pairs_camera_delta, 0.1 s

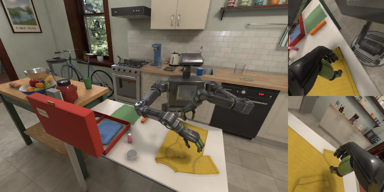R 284 289 735, 24 91 34, 90 -8 -43, 37, tips 15 21 124, 21 73 125, 4 73 125, -12 73 122, -28 75 109. L 348 168 996, 22 91 36, 89 -4 -45, 36, tips 15 -21 124, 21 -72 126, 4 -72 125, -13 -73 121, -28 -75 109. Base. Camera 1469, 1 -89 -45

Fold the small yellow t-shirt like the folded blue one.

R: position x=-1 y=+0 z=+0 thumb thumb_x=+0 thumb_y=+0 thumb_z=+0 index index_x=+0 index_y=+0 index_z=+0 middle middle_x=+0 middle_y=+0 middle_z=+0 ring ring_x=+0 ring_y=+0 ring_z=+0 little little_x=-1 little_y=+0 little_z=+0 | L: position x=-1 y=+0 z=+0 rotation rx=+0.0 ry=+0.0 rz=-0.1 grip=-1 thumb thumb_x=+0 thumb_y=+0 thumb_z=+0 index index_x=+0 index_y=+0 index_z=+0 middle middle_x=+0 middle_y=+0 middle_z=+0 ring ring_x=+0 ring_y=+1 ring_z=+1 little little_x=+0 little_y=+0 little_z=+0 | base forward=+0 left=+3 turn_left=+0.1
